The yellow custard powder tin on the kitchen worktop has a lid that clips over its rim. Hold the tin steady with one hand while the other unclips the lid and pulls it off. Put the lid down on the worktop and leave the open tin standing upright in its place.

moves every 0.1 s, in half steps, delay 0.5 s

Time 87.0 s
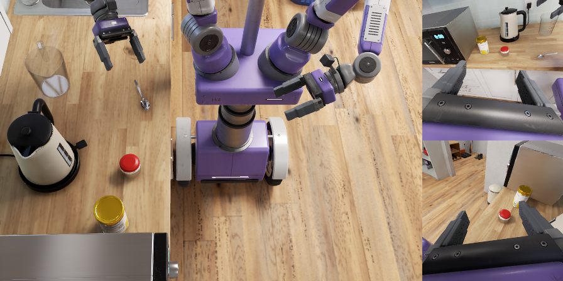C561 R453749448542536416421469447094e493691510 L558739411410535473485535593094e621694497

hold
R497508489499502498500 L487500498502498499500
R492518473501504496500 L469502493505496496500
R486532452500506494500 L445504485509492495500
R481542437502510493500 L427506480512488492500
R477550423502512491500 L411506477514486492500
R477556415501514489500 L403508475516484491500
R475560409502514487500 L398512472516484491500
R476560407502514487500 L397512470516484491500
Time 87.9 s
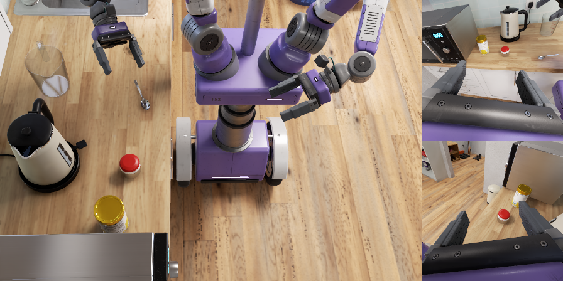C561 R452751444541535416419471449094e491691509 L553739410411537472484533593094e621694497

R478558404501516489500 L397514470518482490500
R479558404501516489500 L400518472518482490500
R482556405501516489500 L400522472516484491500
R483554403501516489500 L400526467516484491500
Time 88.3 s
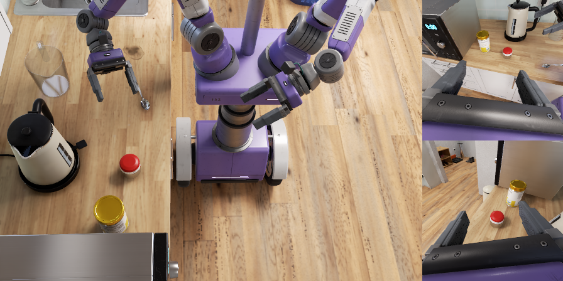C561 R447764425535532412412479457094e476695500 L531741404418547467475522594094e614694486

R487552402501514489500 L402532467516482491500
R489550401503514489500 L407538468517482488500
R493544408501514489500 L420540470516484491500
R499534421500512492500 L435540472512486492500
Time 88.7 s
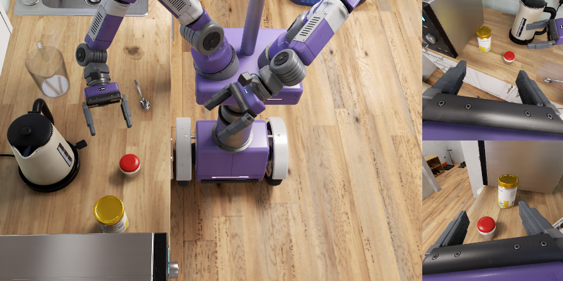C561 R442777404528530409407488467094e464703488 L508745398426557464464512593094e599695475

R503522441500510494500 L456536478509490495500
R504512457501508496500 L471528486505494496500
R501506475 L485516492504496499500
L495506497
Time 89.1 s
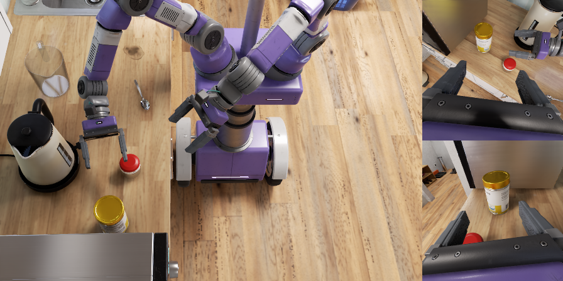C561 R440787385523530407403495475094e458710478 L490752392435566464455504589094e580698469

R500500500
L500500500
R500500500
R503502489
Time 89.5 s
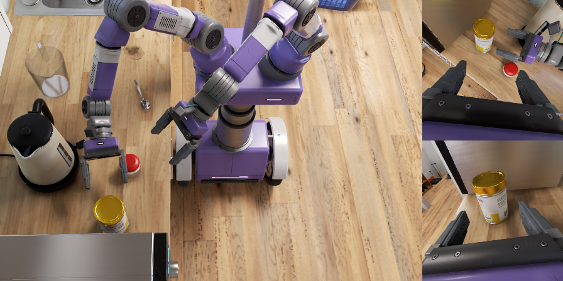C561 R441792373518529406402500481094e455716470 L481759387440571464449501586094e565705465

R508504470
R514506450
R518510434
R518518428
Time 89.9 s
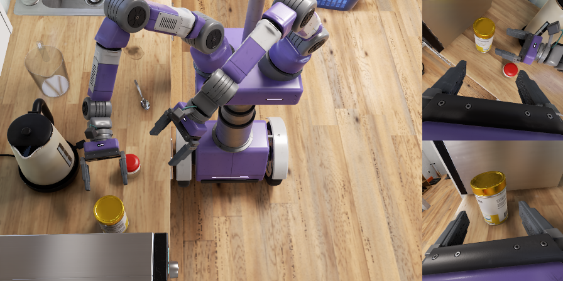C561 R441792373518529406402500481094e455717469 L481759387439571464449500586094e564706464

R514528429
R510536445
R507542467
R503536482e489532484
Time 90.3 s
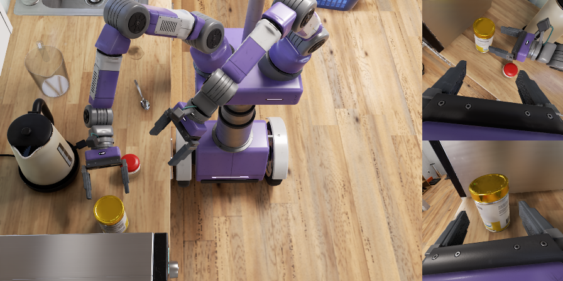C561 R443793365518529406402500481094e455719465 L481759387439571464449500586094e564706464

R502526491
R499516498
R500506500
hold
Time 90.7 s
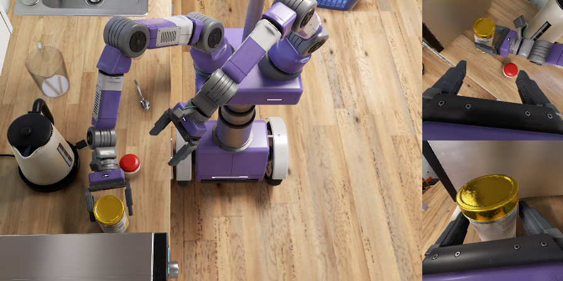C561 R446801351518529406402500481094e454730454 L481759387439571464449500586094e564706464

hold
R500500500500500500460
R500500500500500500460
R500500500500500500460
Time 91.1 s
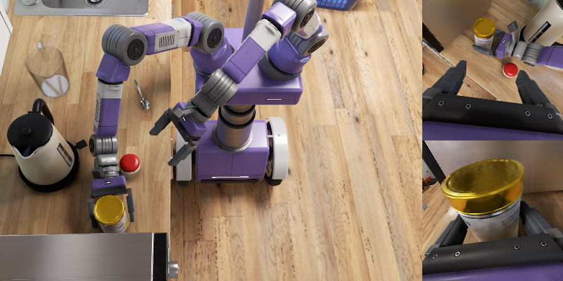C561 R446805349518529406402500481094e453733453 L481759387439571464449500586094e564706464

hold
R500500500500500500460
R500500500500500500490
R500498500500500500490
R500484500500500500490
R500466500
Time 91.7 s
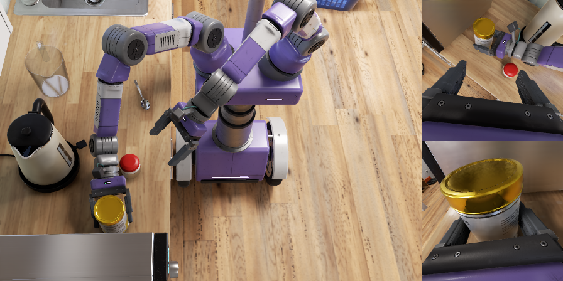C561 R446805349518529406402500481080e453733453 L481759387439571464449500586094e564706464

R506442505500494500500
R517434516500488500500
R541450540500486500500
R563476563499484498500
R572490574498482501500
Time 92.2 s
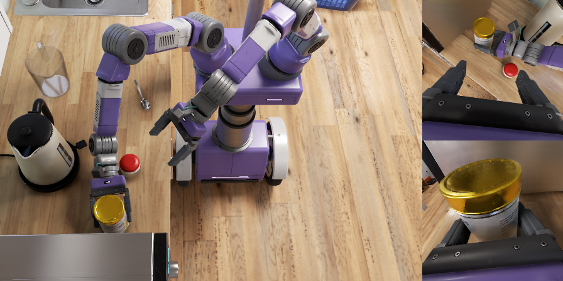C561 R446801349518529406402500482080e454731454 L480759387439571464449500586094e564706464

R571496575498480501500
R566498568500482500500
R558500560500486500500
R545500547500488500500
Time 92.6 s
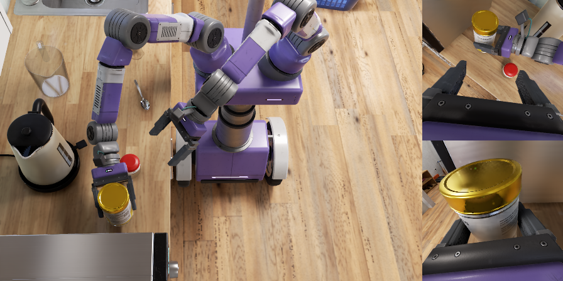C561 R452792355525530408404500473080e456723459 L480759387439571464449500586094e564706464

R533500534500492500500
R517500516499496498500
hold
R500500500500498500500
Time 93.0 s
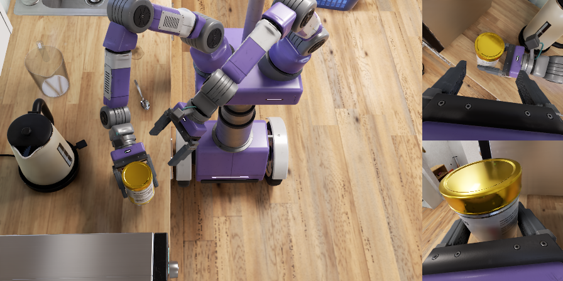C561 R467791371537529412408500461080e458716467 L480759387439571464449500586094e564706464

hold
hold
L491510492
L478524484
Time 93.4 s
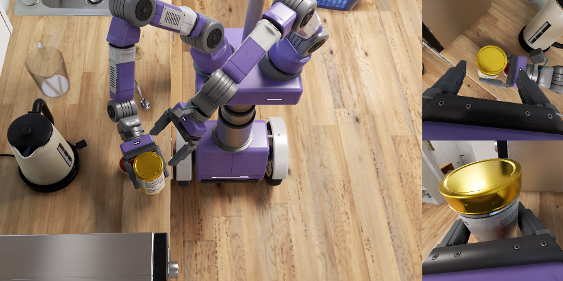C561 R473791377541529414410500457080e459713470 L481759387439571464449500586094e564706464

L466540479
L460546477
L464542477
L473532481
